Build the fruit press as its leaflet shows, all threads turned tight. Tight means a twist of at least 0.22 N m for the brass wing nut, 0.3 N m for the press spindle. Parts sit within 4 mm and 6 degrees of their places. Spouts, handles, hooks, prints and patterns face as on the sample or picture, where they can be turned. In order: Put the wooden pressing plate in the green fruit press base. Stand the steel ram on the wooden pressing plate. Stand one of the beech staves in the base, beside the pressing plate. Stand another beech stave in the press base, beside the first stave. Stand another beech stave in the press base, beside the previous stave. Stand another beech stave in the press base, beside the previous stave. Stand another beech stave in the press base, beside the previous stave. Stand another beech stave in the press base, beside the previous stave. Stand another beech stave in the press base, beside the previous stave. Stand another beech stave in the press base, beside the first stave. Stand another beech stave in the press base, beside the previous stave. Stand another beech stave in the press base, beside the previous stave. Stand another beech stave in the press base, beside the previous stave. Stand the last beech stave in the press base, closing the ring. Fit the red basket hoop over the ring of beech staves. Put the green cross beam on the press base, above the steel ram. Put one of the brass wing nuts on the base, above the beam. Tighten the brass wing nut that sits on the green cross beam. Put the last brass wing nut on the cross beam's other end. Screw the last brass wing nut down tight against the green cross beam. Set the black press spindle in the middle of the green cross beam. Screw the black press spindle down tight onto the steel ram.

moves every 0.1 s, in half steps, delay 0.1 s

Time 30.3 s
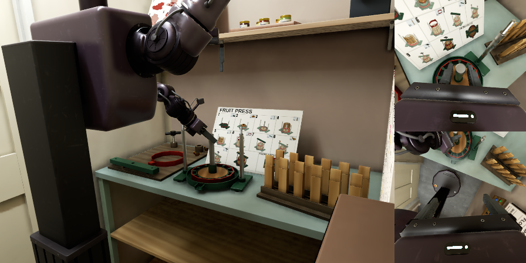C514 R506507478500600500599500487110e537435408 L515580533566571522531500405034e404498547

hold
L499468498
L496436498
L488422496499500503500e489458504
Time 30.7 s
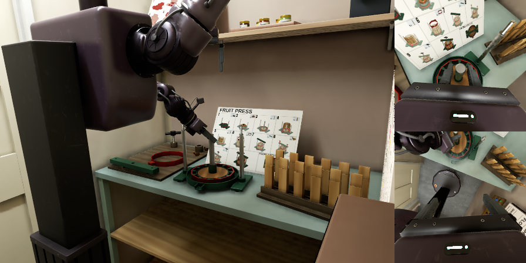C514 R505507478500600500599500487110e537435408 L515575533567571522531500405034e403495547

L477422493498500508500e491448501
L458420488496500516500e488444500
L439422483492500526500e489440497
L426424481491500531500e487436494
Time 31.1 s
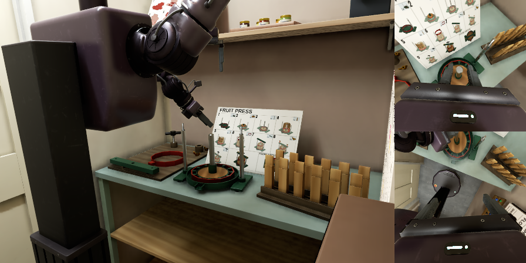C514 R505507478500600500599500487110e537435408 L508558531560577520531500405034e400483547

L420428480489498532500e488440491
L418430479489498532500e482442490
L417430477489500532500e481432483
L415432479489500532500e479414473
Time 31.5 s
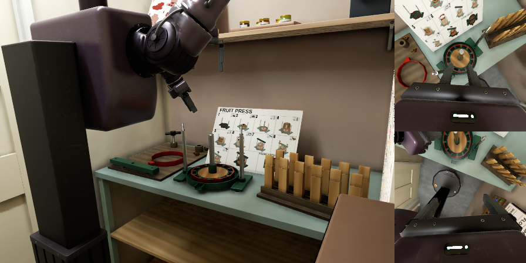C514 R505507478500600500599500487110e537435408 L491542527541590514531500405034e395469545

L414432477489500532500e475404462
L414432477489500532500e471404452
L414432477489500532500e472410445
L414432477489500532500e472414438
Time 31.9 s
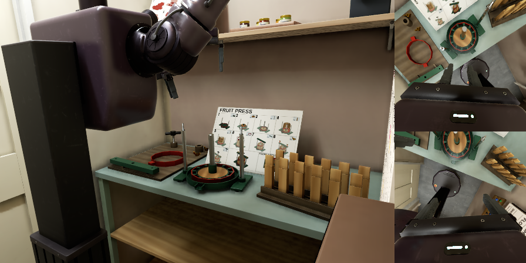C514 R505507478500600500599500487110e537435408 L473528522518598507531500405034e388449535

L414432477489500532500e470418430
L417432478492500521500e450432425
R502504499500498500460 L422436479e432456436
R520528502502490499460 L433452482e439482460
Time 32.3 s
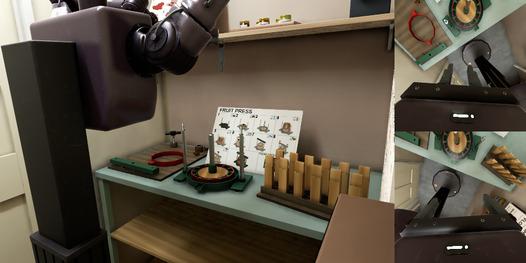C514 R506507478500600500599500487110e537435408 L455513518501600501532500405034e376435520

R542556508502480499460 L451468488
R557572513500474500500 L476486495
R564578513500472500460e526526512 L496496498
R564580510500470500460e523526512
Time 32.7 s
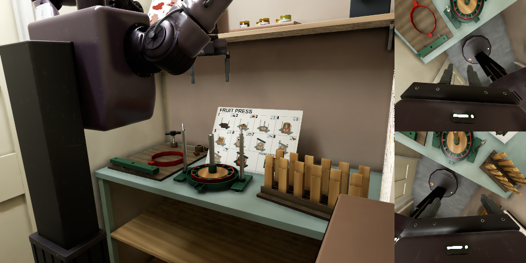C514 R515520480500600500600500503085e543440410 L446507516501600500532500405034e370435517

R561578508502470499460e523528514
R558574507502472499460e531540517
R557574510502472499460e535548519
R558576512502472499471e534552522
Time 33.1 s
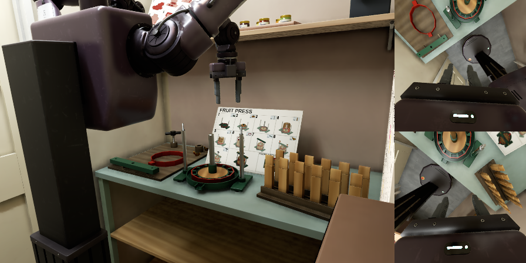C514 R529537483499600500597501525043e550449413 L447507516500600500532500405034e370435517

R561576513502472499500e531554521
R561578513502470499500e530558519
R560578511502470499500e527562519
R559576509501472497500e523558519
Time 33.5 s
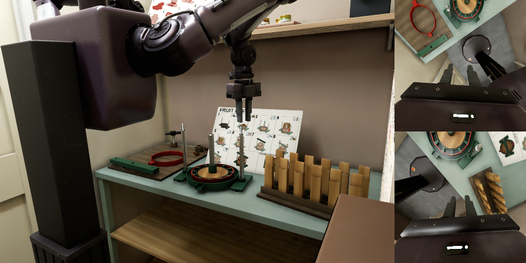C514 R543555486499600500589501545022e556462417 L447507516500600500532500405034e370434517

R559576509501472497500e519560521
R558574512500472500500e518564519
R556572511500472500500e514560520
R547560509502476499500e508544516 L497500499
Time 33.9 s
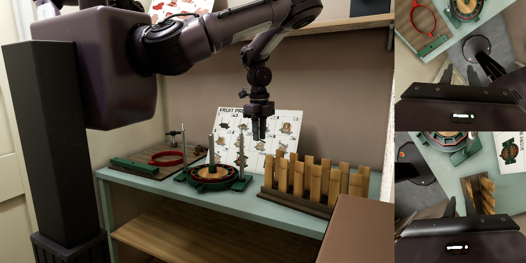C514 R556572488499600499577501563022e560475421 L447507516500600500532500405034e370434517

R535544507502484499500e503528517
R516520504502492499500
hold
R496498498
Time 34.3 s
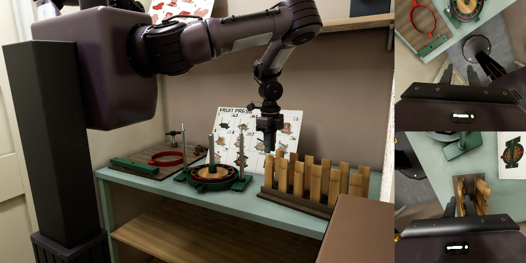C514 R563581489500600500570500571022e561478422 L447507516500600500532500405034e369435517

hold
hold
hold
R498498501 L498500501
